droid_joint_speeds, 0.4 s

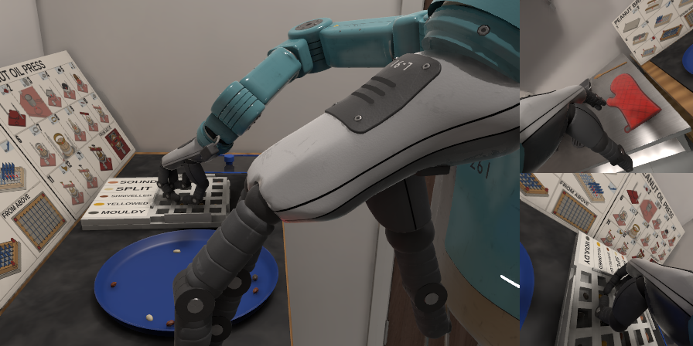R joints 88 69 -99 118 36 -79 101, 491 -385 31, 4 -4 -100, 76 -64 5, 0, tips 18 35 106, 19 56 108, 7 44 65. L joints 78 56 -41 132 66 -106 60, 446 244 237, 0 0 -100, -100 0 0, 96, tips 15 12 123, 21 -106 124, 4 -106 125. Torso joints 279. Base. Camera 517 422 391, -20 -92 -35, -98 21 0

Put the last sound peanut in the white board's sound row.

[0.00, 0.00, 0.00, 0.00, 0.00, 0.00, 0.00, 0.96, 0.000, 0.000, 0.000, -0.002, 0.009, -0.001, -0.002, -0.001, 0.019, 0.00, 0.00, 0.00, 0.00, 0.00, 0.00, 0.00, 0.00, 0.000, 0.000, 0.000, 0.000, 0.000, 0.000, 0.000, 0.000, 0.000, 0.000, 0.000, 0.000, 0.000]
